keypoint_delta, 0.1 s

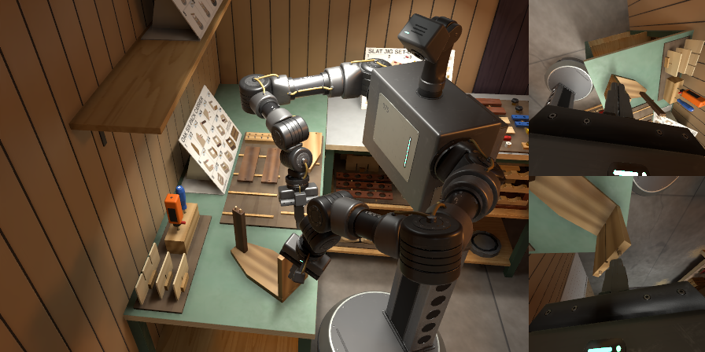R 75 1004 958, 5 93 -36, 99 0 13, 0. L 46 956 736, -26 95 17, -80 -31 52, 0. Base. Camera 1264, -2 65 76, 100 3 0

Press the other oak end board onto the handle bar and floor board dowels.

R475500549491501504500500502 L499500501497500503505503498 B500500500
